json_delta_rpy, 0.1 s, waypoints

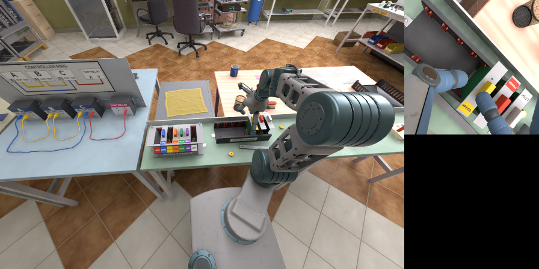R 521 -138 209, 35 -1 -94, -3 -100 1, 22, tips 0 -20 158, 124 0 138, 0 21 158, -124 0 138. Base. Camera 13 155 738, 59 -6 -81, -10 -99 0

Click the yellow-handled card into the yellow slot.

{"arm": {"position": {"x": 6.7, "y": -49.4, "z": -11.5}, "rotation": {"roll": -1.3, "pitch": 0.0, "yaw": -0.5}, "thumb": {"thumb_x": 0.0, "thumb_y": -0.1, "thumb_z": 0.2}, "index": {"index_x": 0.2, "index_y": 0.0, "index_z": 0.4}, "middle": {"middle_x": 0.0, "middle_y": 0.1, "middle_z": 0.0}, "ring": {"ring_x": 0.2, "ring_y": 0.0, "ring_z": 0.5}}}
